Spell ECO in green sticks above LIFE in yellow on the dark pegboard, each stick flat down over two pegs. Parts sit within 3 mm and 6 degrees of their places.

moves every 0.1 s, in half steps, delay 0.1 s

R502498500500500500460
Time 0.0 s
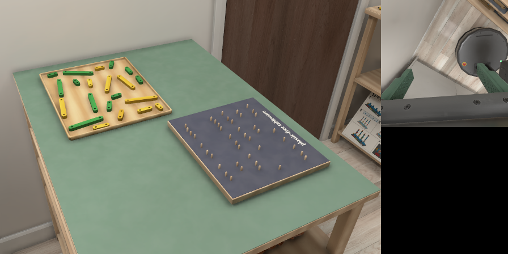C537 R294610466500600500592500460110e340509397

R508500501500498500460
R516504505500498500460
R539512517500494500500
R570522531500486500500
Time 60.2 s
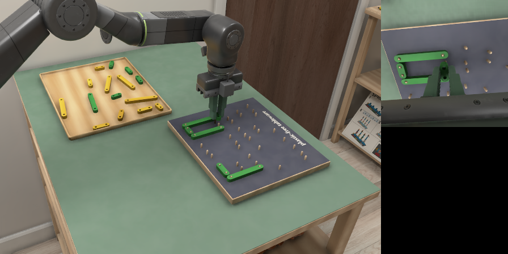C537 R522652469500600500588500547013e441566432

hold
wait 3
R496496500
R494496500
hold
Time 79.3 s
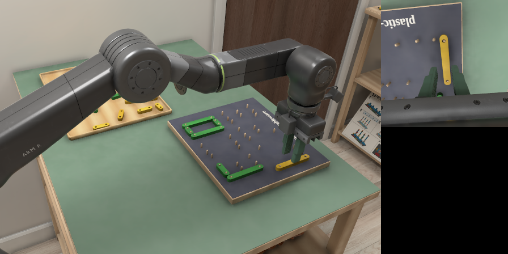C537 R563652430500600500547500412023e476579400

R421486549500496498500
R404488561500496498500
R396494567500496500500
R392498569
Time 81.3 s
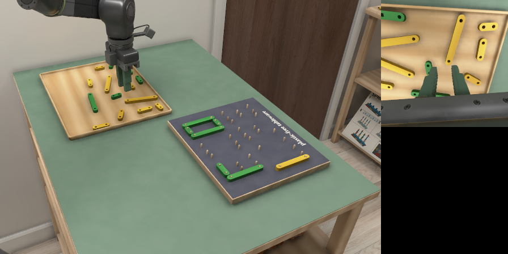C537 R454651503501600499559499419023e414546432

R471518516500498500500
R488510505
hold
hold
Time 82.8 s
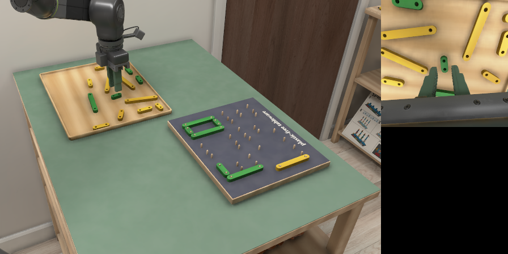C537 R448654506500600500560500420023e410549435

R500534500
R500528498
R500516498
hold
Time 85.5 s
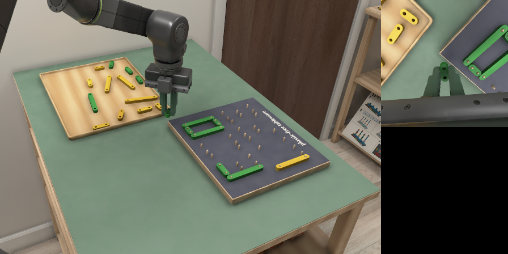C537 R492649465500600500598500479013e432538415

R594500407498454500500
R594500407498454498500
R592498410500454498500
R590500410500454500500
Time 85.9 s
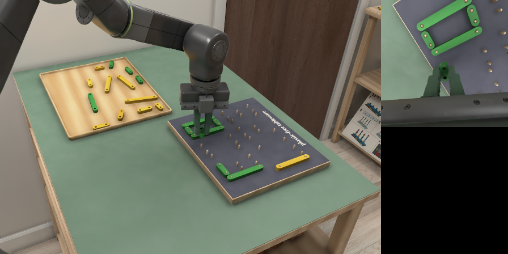C537 R513649444500600500599500514013e444540406

R586504416500456498500
R575510427500462498500
R549514451500476498500
R522516474500488500500
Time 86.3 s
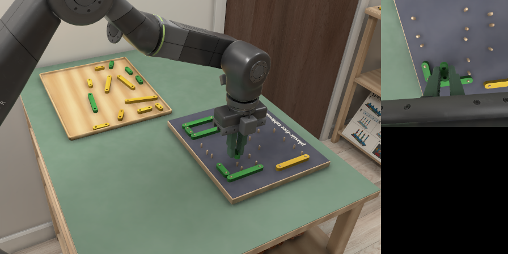C537 R531651427500600500590500543013e456544398

R507508489500494500500
hold
R496498500500500498500
R496498500
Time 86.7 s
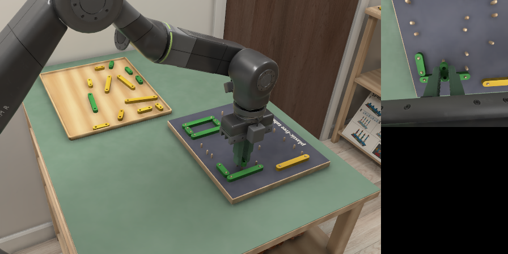C537 R533653425500600500588500547013e459547397

hold
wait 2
R496498500
R494498502
hold
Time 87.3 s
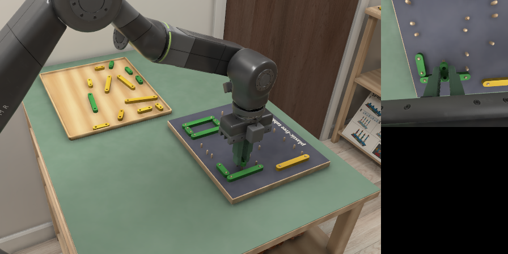C537 R533653425500600500588500547013e458546397

hold
hold
R498502498
R498508498
R498514498
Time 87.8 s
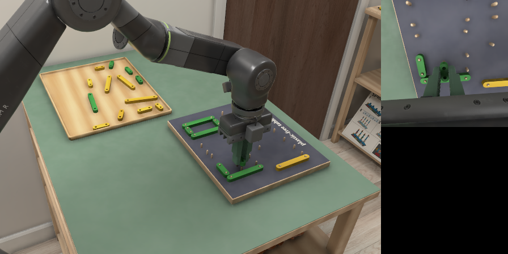C537 R533653425500600500588500547013e458546397

R498514500
R498514500
R498514500
hold
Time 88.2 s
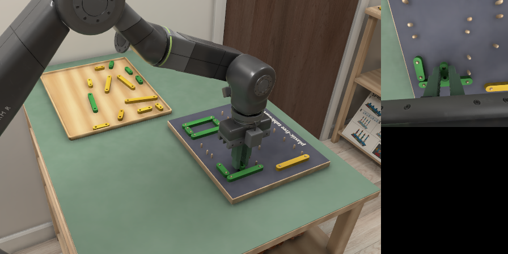C537 R533657425500600500588500547013e459548398

R496500498
hold
hold
R498498500500500500511
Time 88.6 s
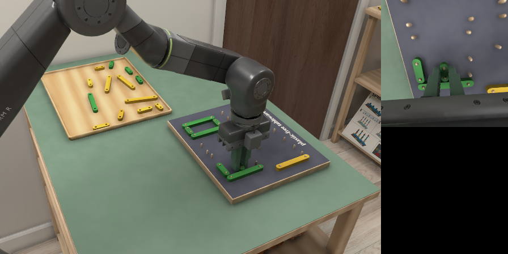C537 R533658425500600500588500547013e459548398

hold
hold
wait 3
R498496498
R498480498
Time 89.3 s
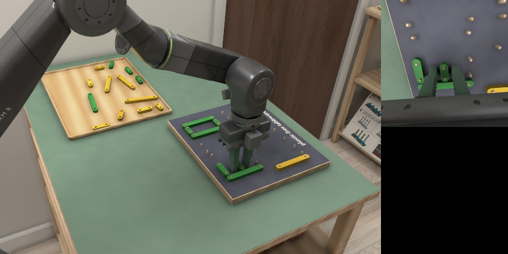C537 R533658425500600500588500547024e459548398

R496464500
R488464505500496500500
R475474510500488500500
R445482524500474500500
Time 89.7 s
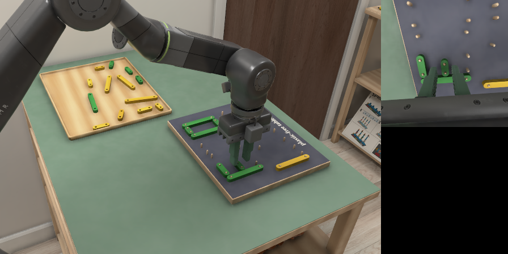C537 R532652426500600500588500548024e457546397

R414486538500460500500
R393490547500448500500
R385494550500444500500
R383498552500444500500
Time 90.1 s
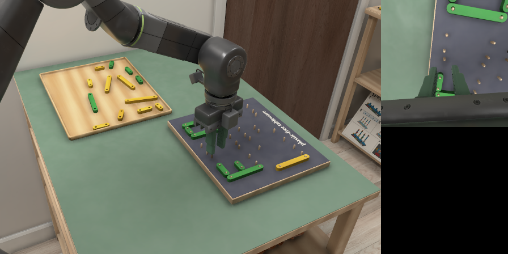C537 R515649433500600500571500571024e447537399

R383500552500442500500
R383498552500442500500
R383498554500444500500
R383498554500444502500
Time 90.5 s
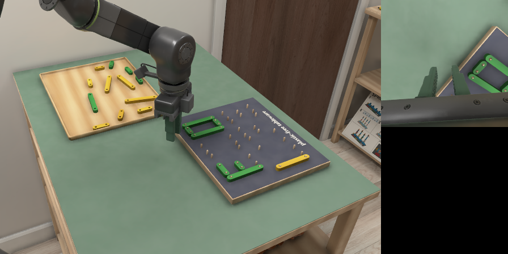C537 R490649445501600500533500594024e432530404

R383500552500442502500
R385500552500442500500
R385502550500444500500
R393506547500448502500
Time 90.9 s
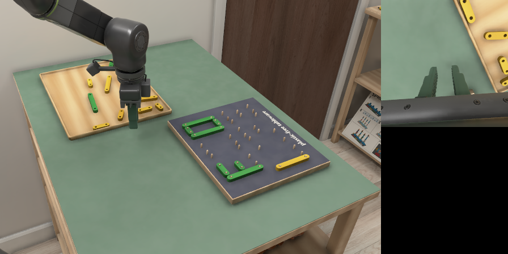C537 R464650457501600500490500599024e418527408

R409510542500454502500
R440516526500470500500
R467518512500484500500
R488510505502494502500
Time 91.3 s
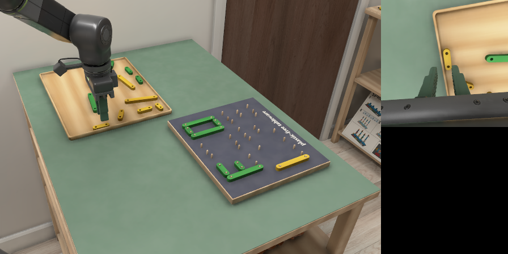C537 R445652466501600499458501591024e408527413

R498502500
hold
hold
hold
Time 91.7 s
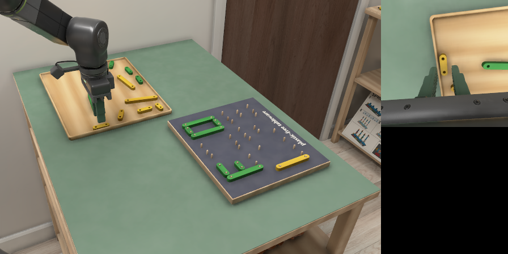C537 R443654467500600500455500589024e408527414

hold
R502500498
hold
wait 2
R503500492487500493500
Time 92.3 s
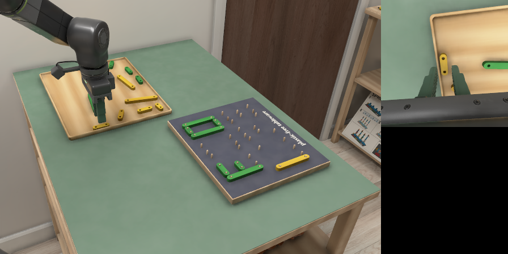C537 R444654467500600500455500589024e408528414

R507502483475500488500
R507506480465500482500
R510508475458500479500
R509506479461500481500
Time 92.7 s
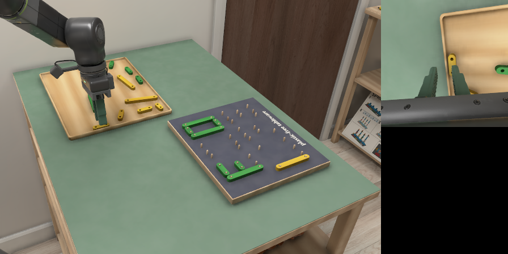C537 R445655463510597479456523587024e407531418

R507504483471500484500
R505506488485500491500
R503510492
R502508494
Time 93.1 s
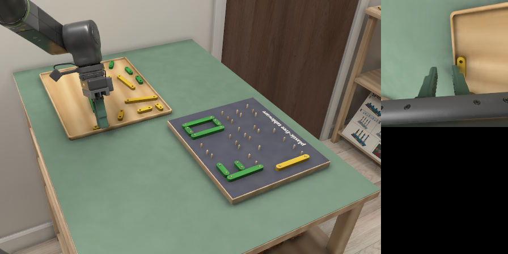C537 R447656461519591462460542581024e405537426

R498504500500500500500
R495502508
R493502513
R491500513
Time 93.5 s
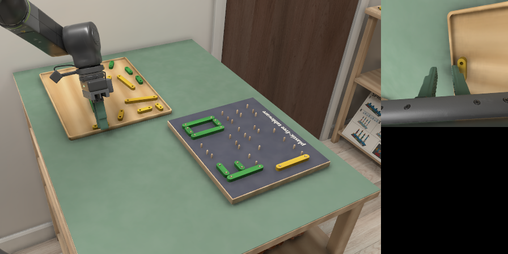C537 R446658462519591462460542581024e405538427

R491500515
R495500510
R498498504
R500490500506500504500
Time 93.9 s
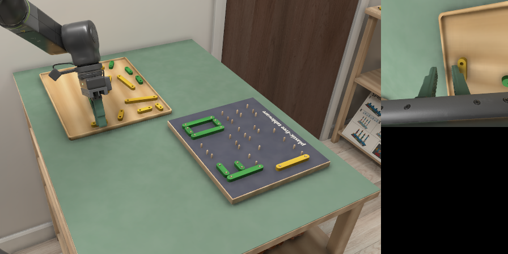C537 R445658464519591462460542581024e404539428

R498482498515500507500
R494482506529500514500
R489488521540500521500
R488494525544500521500
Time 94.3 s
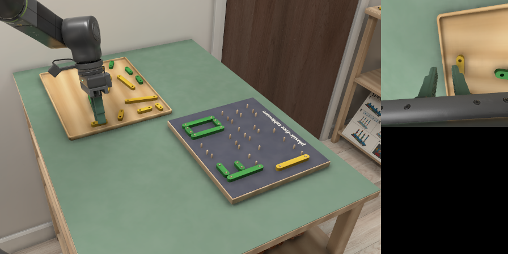C537 R444655466512597477457526586024e405534423

R488498525539500519500
R493500515525500512500
hold
R498498500
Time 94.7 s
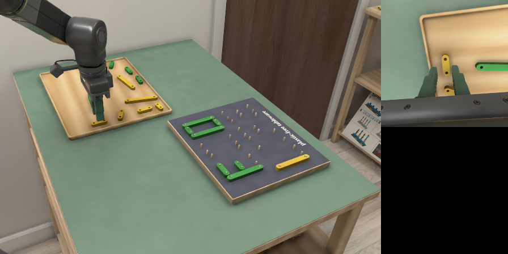C537 R442655470500600500455500589024e407529416

hold
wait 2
R500500496
hold
R498500498
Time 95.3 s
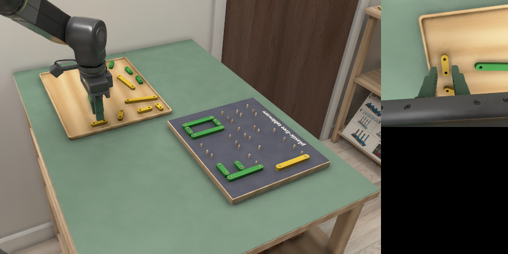C537 R442655471500600500455500589024e407529416

hold
R500500498
hold
R500504498
R498516502
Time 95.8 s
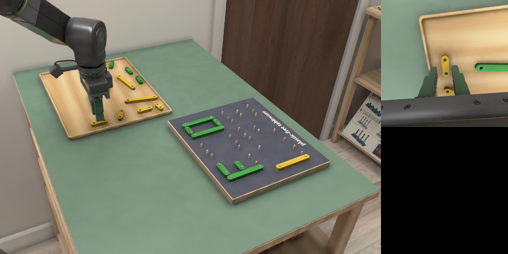C537 R442655470500600500455500589024e407529416

R498526502
R500528500
R500520498
R500508498
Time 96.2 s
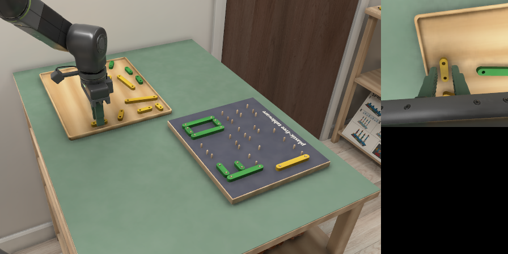C537 R441660471500600500455500589024e408532419

hold
R500498498500500500476
hold
hold
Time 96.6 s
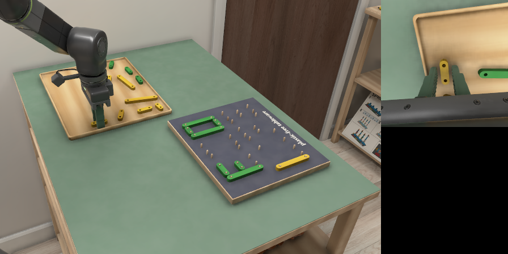C537 R441661471500600500455500589023e408532420

hold
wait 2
R500480498
R502460500
R510452499500504500500
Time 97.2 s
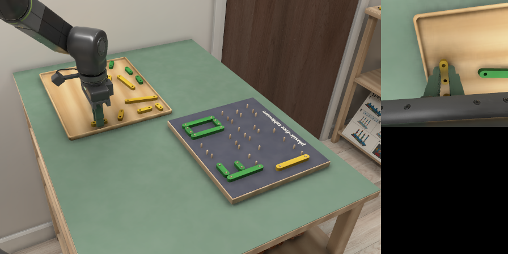C537 R441660471500600500455500589012e408532419

R524458500500512500500
R558466502500530500500
R595474506500548500500
R617484506500560500500
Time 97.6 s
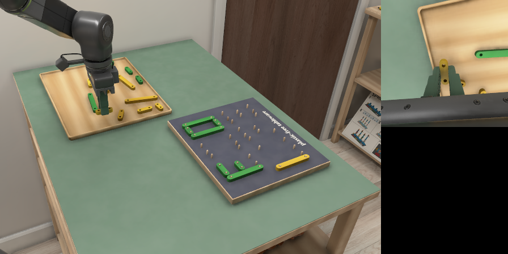C537 R448651472500600500466500594012e410529415

R627492507500566500500
R631498507500566500500
R631500507500566498500
R629498507500568498500
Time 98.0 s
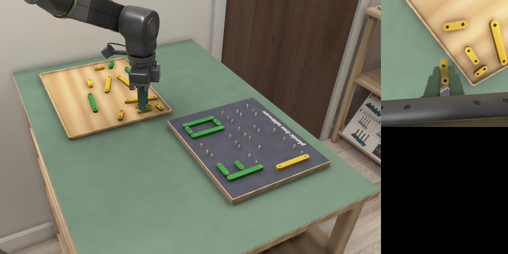C537 R476649474499600500514500599012e425537418

R627498507502568498500
R629500509502566498500
R627500509500564498500
R619506508500562500500
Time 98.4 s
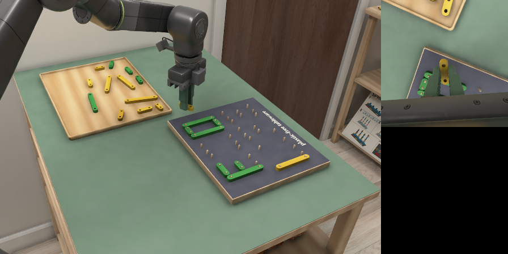C537 R505649476500600500561500579012e441551421

R603510507500554500500
R568514503500536498500
R534514502502518498500
R510506501502508498500
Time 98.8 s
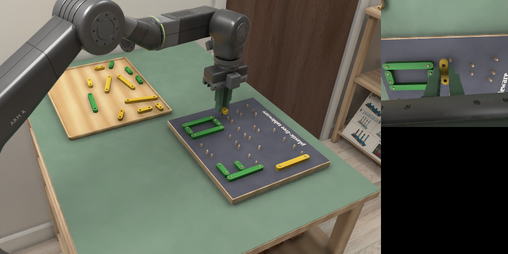C537 R527652477499600499587501550012e454570424

hold
R498498500
hold
R498500500
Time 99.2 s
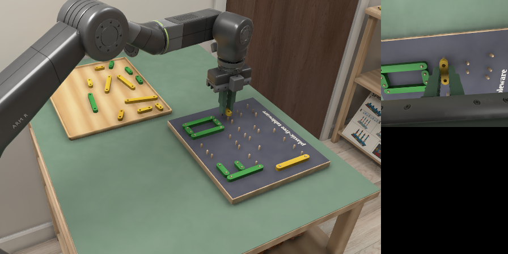C537 R529653477500600500589500546012e455573424

R496504500500498500500
R496508500
R496512500
R498514500
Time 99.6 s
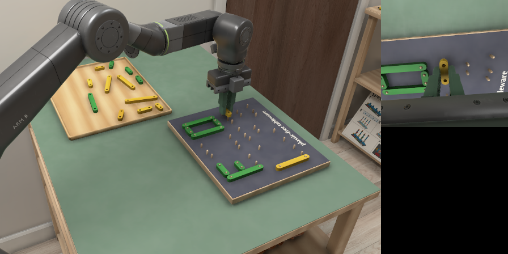C537 R529654478500600500588500547012e456573424

R498514500
R498514500
hold
R498500498
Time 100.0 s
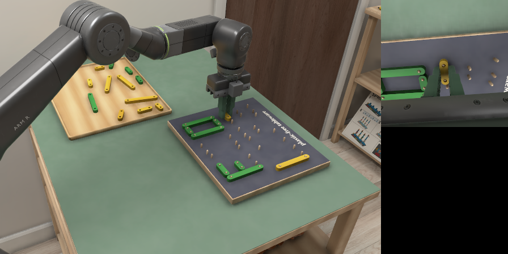C537 R528658478500600500588500547012e456575425

hold
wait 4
R496498500
hold
hold
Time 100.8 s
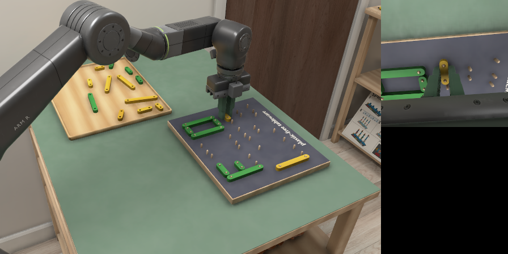C537 R528658478500600500588500547012e456575425

hold
R498498498500500500511
hold
hold
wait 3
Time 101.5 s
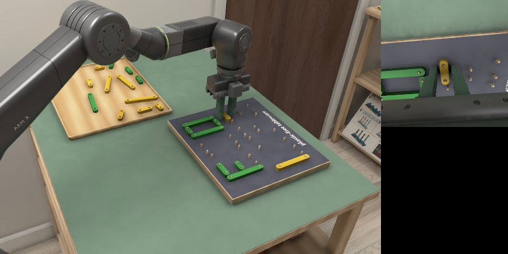C537 R528658478500600500588500547023e456575425

R498488500
R498470500
R496462498500504500500
R492466497500510500500
R484476495500524500500
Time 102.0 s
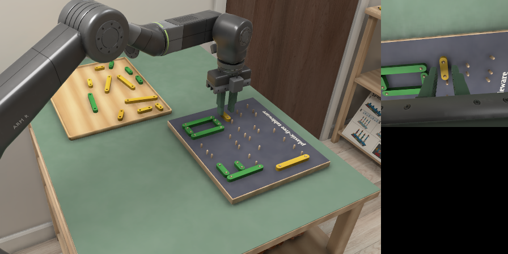C537 R528653478500600500589500546023e455573424

R471482492500546500500
R461486489500564500500
R457490485500574498500
R455496485500578500500
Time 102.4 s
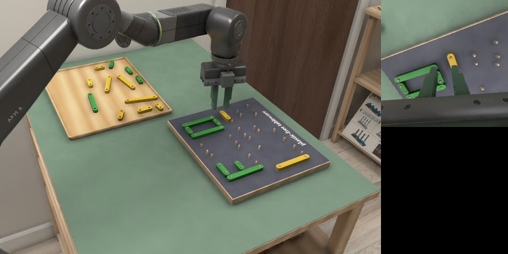C537 R523649476500600500599500515023e452564422

R453498485500580500500
R455498487500576500500
R459498489500570500500
R469498490500554500500
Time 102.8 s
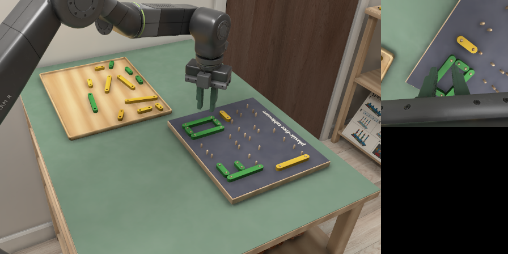C537 R513649473500600500590500457023e446554420

R481498493500532500500
R490498497500514500500
hold
R498498498500502500500
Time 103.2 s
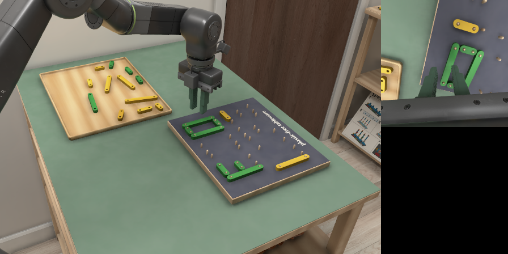C537 R509649472500600500575500434023e443551419

hold
hold
B498498501
B493493506
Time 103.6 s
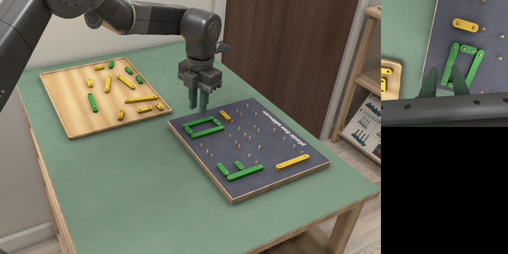C537 R509649472500600500574500433023e443551419

B486485513
B479476519
B473469524
B467463529
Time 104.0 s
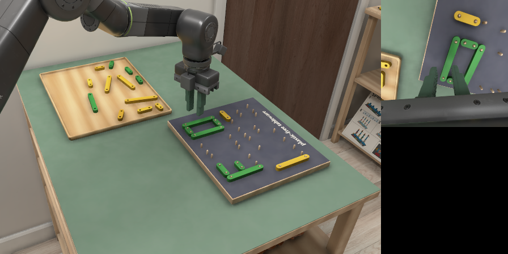C537 R506649469500600500577499436023e443550413

B463457533
B460453536
B459451538
B458451539
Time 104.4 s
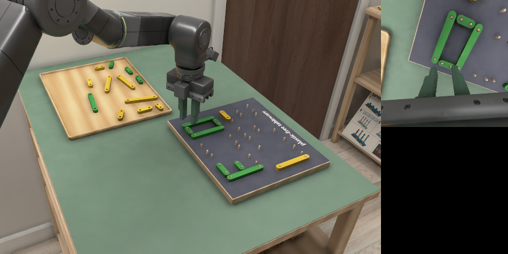C537 R502649458500600500583500444023e444550397

B458451539
B460453537
B463456535
B466461531
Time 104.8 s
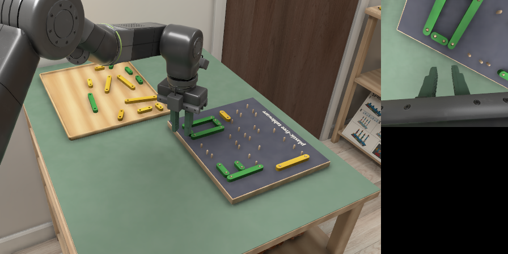C537 R498649445500600500589500454023e447551378

B471467526
B477474521
B484481515
B490489508
